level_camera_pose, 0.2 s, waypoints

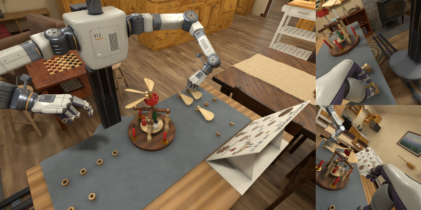R -268 454 427, 40 91 7, 90 -41 16, 70, tips 15 4 124, 24 89 125, 7 89 126, -10 40 66, -21 39 60. L 216 690 923, -20 96 18, 76 3 65, 0, tips 15 -36 125, 16 -58 125, 6 -44 69, -10 -40 62, -21 -40 55. Base. Camera 746, 1 68 74, 100 -2 0
R433613357540591507590459516070t500500500i500500500m500500500r500500500l500500500 L554673481480596518576503565000t500500500i500500500m500500500r500500500l500500500 B500500500

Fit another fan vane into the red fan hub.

Rt500499500i500501500 L554669481t501487496i502512496m500500497r500500498l500500498
